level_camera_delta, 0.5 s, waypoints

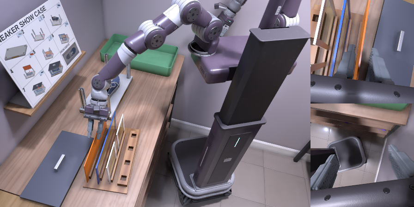R 403 713 1293, -42 90 -12, -13 7 99, 94. L -195 835 613, -11 82 -57, -99 -4 13, 28. Base. Camera 993, 5 71 70, 100 -7 0

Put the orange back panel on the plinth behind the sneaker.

R500500500 L499537501 B500500500
